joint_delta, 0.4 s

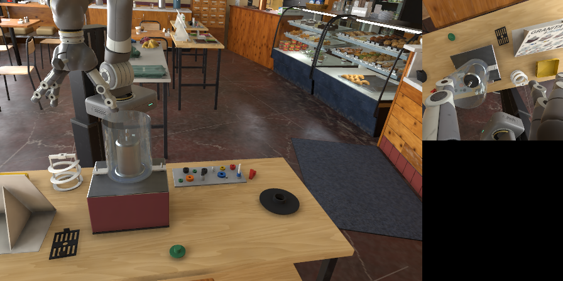R joints 6 14 -59 96 -15 93 62, 334 -397 447, 1 1 -100, -91 -41 -1, 152, tips 0 -92 176, 30 125 157, 0 90 178, -30 124 157. Torso joints 773. Base. Camera 1066 -939 787, -42 78 -47, 86 50 6

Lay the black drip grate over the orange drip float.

R501500500500500500499500t500499500i500500500m500500500r500500500 B543495368
